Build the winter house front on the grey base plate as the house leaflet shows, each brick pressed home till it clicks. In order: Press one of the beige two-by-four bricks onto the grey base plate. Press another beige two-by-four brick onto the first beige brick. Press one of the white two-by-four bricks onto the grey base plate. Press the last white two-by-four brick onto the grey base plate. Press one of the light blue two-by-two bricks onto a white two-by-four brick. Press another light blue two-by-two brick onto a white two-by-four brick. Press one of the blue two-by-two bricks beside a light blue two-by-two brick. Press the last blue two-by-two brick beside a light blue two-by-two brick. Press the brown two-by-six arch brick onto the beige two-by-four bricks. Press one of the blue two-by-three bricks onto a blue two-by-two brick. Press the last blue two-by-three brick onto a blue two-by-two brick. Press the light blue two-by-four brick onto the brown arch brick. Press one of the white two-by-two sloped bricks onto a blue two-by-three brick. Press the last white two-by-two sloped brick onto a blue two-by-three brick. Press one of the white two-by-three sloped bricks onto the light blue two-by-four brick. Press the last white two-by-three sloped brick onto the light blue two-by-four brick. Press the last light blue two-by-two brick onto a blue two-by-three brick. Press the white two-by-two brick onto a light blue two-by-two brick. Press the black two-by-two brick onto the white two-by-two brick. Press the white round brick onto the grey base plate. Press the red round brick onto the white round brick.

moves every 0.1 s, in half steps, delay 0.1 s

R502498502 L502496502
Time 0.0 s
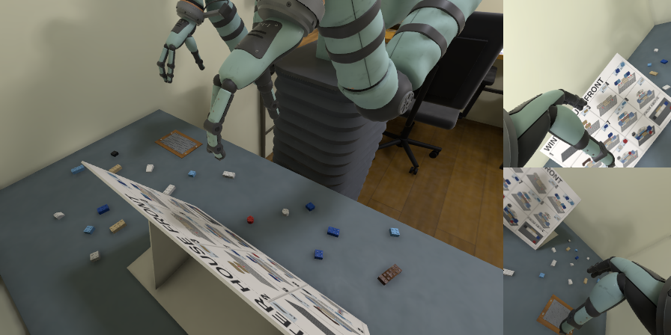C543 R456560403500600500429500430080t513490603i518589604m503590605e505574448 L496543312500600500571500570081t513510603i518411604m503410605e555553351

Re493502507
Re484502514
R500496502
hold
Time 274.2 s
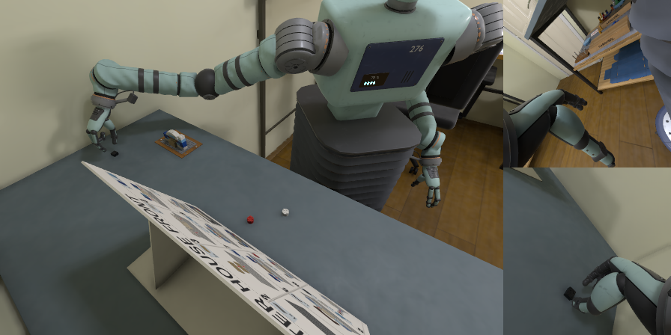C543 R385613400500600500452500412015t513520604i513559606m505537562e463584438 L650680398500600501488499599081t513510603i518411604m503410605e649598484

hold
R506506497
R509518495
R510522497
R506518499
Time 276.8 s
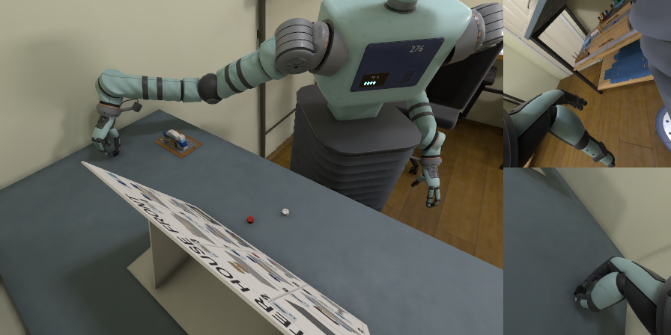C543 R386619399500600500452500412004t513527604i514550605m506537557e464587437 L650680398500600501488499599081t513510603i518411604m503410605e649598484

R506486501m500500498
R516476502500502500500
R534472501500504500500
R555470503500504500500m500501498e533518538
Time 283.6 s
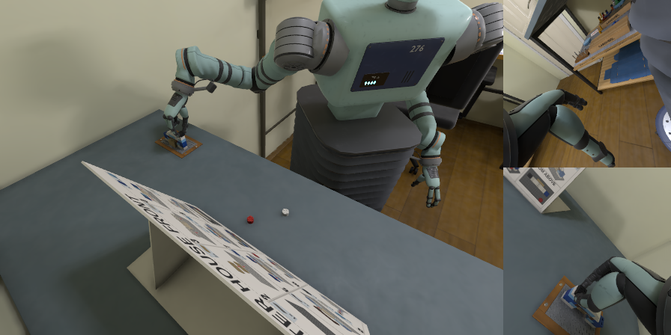C543 R441606405500600500435500424004t513527604i514550605m506538553e502595468 L650680398500600501488499599081t513510603i518411604m503410605e649598484

R497500490
R495500493
hold
R500500500
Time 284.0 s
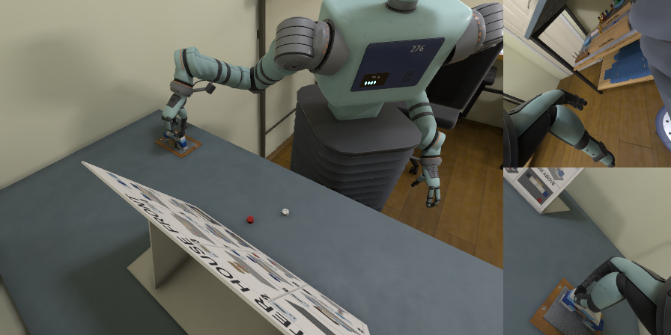C543 R440606403500600500435500424004t513527604i514550605m506538553e500595467 L650680398500600501488499599081t513510603i518411604m503410605e649598484

R503500504
R503500504
R505500503
hold
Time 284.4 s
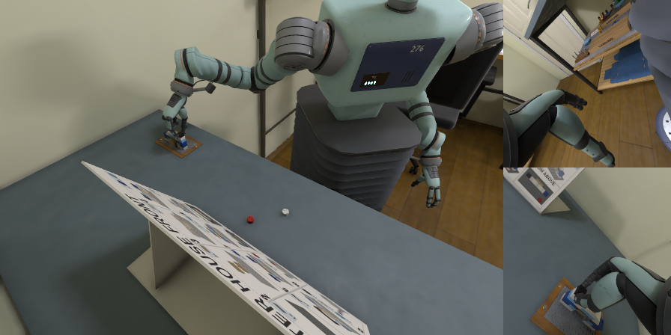C543 R441606404500600500435500424004t513527604i514550605m506538553e501595467 L650680398500600501488499599081t513510603i518411604m503410605e649598484

R502500502
hold
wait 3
R500500498t503520492i504479490m500500501
R497500496t505532484i507469481
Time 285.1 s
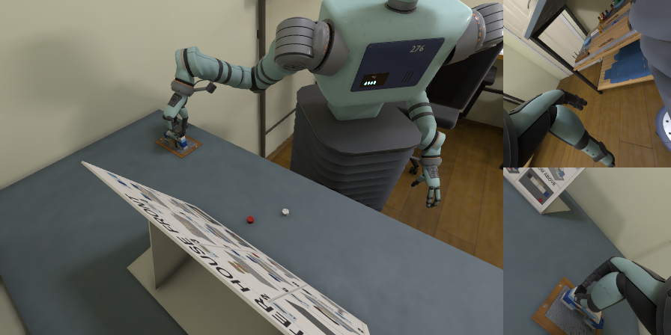C543 R441606404500600500435500424004t513527604i514550605m506538553e502595468 L650680398500600501488499599081t513510603i518411604m503410605e649598483

R497504496t506535481i508467479
R500508498
R500510498t505535480m500500499
R500514498
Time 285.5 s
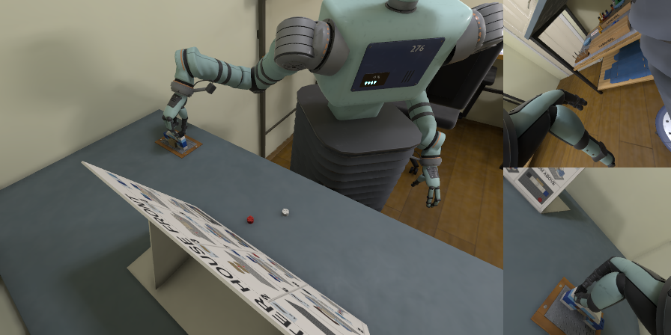C543 R441607404500600500435500424003t514528604i513549604m506538554e501595467 L650680398500600501488499599081t513510603i518411604m503410605e649598484

R500516498
R498516498
hold
hold
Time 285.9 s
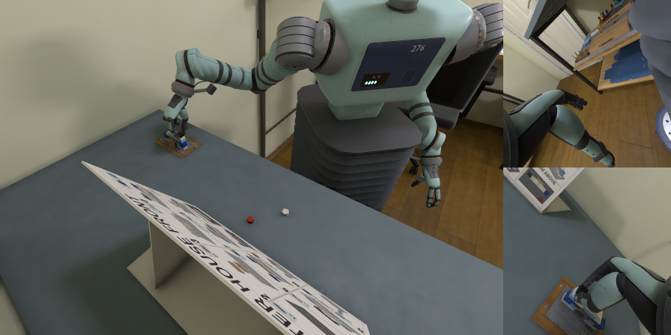C543 R441607404500600500435500424003t513528604i513549604m506538553e502595467 L650680398500600501488499599081t513510603i518411604m503410605e649598483

hold
R498506498t503529486i506472485
R500500498t502520492i504481491e499504496
R500498498t501507498i501493498
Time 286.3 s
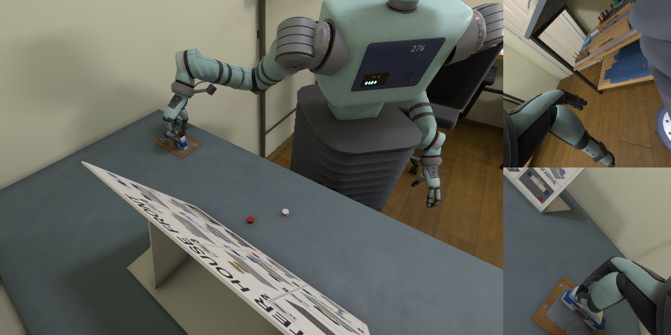C543 R441607404500600500435500424003t513527604i513549604m506538553e502595467 L650680398500600501488499599081t513510603i518411604m503410605e649598483

Rt501500500i500501500
R500498498t500500499
Rt500499500i500502500
Rt500499500i500502500
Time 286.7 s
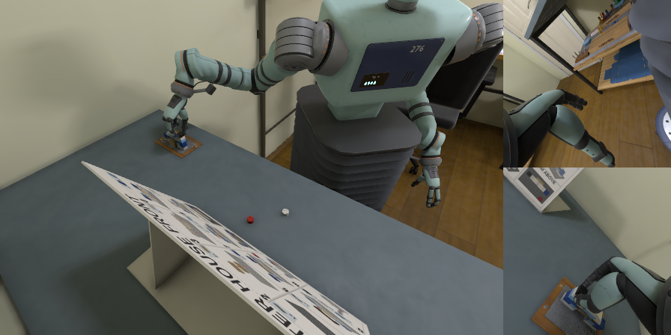C543 R441607404500600500435500424006t513525604i513551605m506538553e501596467 L650680398500600501488499599081t513510603i518411604m503410605e649598484

Rt500499500
R502490498
R502480500
R503478506i500499500
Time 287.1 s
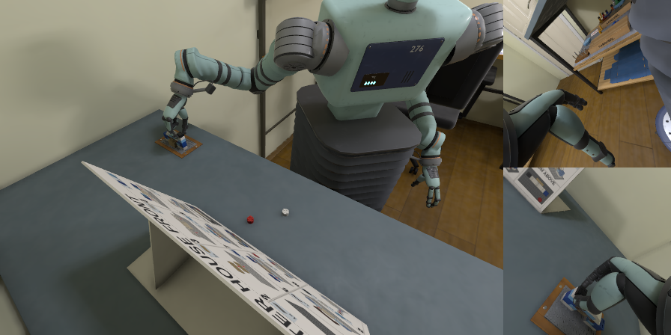C543 R441606404500600500435500424009t513524604i513553605m506538553e501595467 L650680398500600501488499599081t513510603i518411604m503410605e649598484

R503480510t500499500i500501500m500499502
R503486506m500500504
Ri500502500m500498505
Rt500500501m500499506
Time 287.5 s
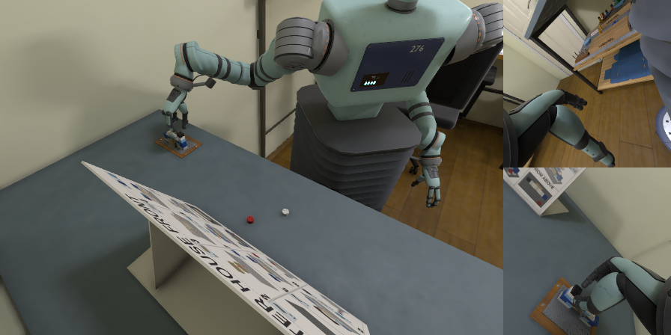C543 R441603405500600500435500424009t513523604i513553605m506537555e500592469 L650680398500600501488499599081t513510603i518411604m503410605e649598484

Rt500501501i500499501m499499506
Rt500504501i500497501
Rt500505500i500496500
Rt499506500i500494500
